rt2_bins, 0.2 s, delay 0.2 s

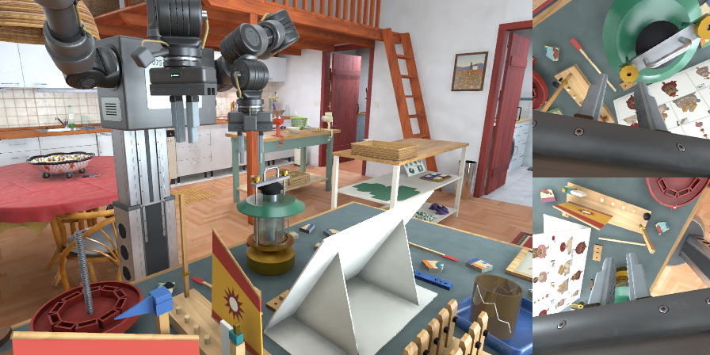R 568 -280 417, 0 1 -100, -93 -36 0, 15. L 500 -28 329, 0 1 -100, 75 66 0, 35. Base. Camera 1078 -662 490, -62 75 -24, 77 64 0

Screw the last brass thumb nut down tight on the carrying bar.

0 128 127 128 128 128 128 219 128 127 128 128 128 128 174 128 128 128
